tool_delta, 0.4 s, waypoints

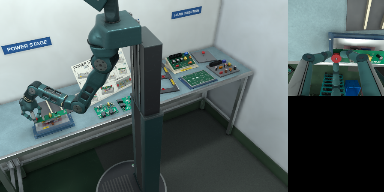R -669 1036 1085, -1 100 0, 100 1 -1, 30, tips 0 -22 152, 19 11 152, -22 13 153. Base. Camera 1145, 0 62 78, 100 1 0

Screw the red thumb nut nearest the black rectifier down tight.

R500500498499500428503t500498501i503501501m500499500 B500500500
